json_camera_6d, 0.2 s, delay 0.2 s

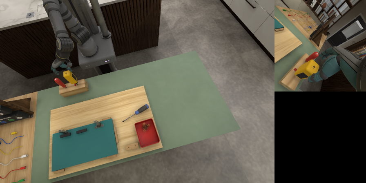R -450 -122 836, 4 41 91, -98 21 -5, 69, tips 12 -2 105, 18 80 105, 3 81 106. Base. Camera 1774, -8 -42 -90
{"arm": {"position": [-0.450, -0.122, 0.836], "rotation": [0.206, 0.887, -0.413, -0.978, 0.206, -0.045], "gripper": 0.069, "thumb": [0.012, -0.002, 0.105], "index": [0.018, 0.080, 0.105], "middle": [0.003, 0.081, 0.106]}, "base": [0.000, 0.000, 0.000]}

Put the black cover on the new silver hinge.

{"arm": {"position": [-0.450, -0.122, 0.836], "rotation": [0.206, 0.887, -0.412, -0.978, 0.206, -0.045], "gripper": 0.063, "thumb": [0.012, -0.007, 0.104], "index": [0.014, 0.086, 0.105], "middle": [0.004, 0.051, 0.091]}, "base": [0.000, 0.000, 0.000]}
